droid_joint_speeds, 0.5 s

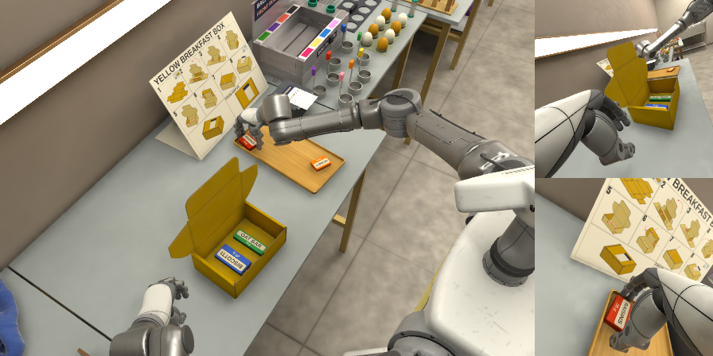R joints 61 43 -73 68 44 -51 64, 831 -290 831, 0 0 -100, 99 -17 0, 69, tips 12 8 134, 25 93 136, 6 93 135, -11 43 71. L joints 32 81 -43 122 95 -31 -3, 559 278 937, 0 -34 -94, -71 66 -24, 30, tips 15 -27 134, 25 -73 135, 6 -74 135, -11 -44 71. Torso joints 722. Base. Camera 130 511 1969, 38 -49 -78, -79 -62 0

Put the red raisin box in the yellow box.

[-0.02, 0.03, 0.01, 0.05, -0.03, -0.01, 0.03, 0.34, 0.000, 0.000, 0.000, 0.000, 0.000, 0.000, 0.000, 0.000, 0.000, 0.000, 0.000, 0.000, 0.00, 0.00, 0.00, 0.00, 0.00, 0.00, 0.00, 0.71, 0.000, 0.000, 0.000, 0.000, 0.000, 0.000, 0.000, 0.000, 0.000, 0.000, 0.000, 0.000, 0.000, 0.000, 0.000, 0.000]
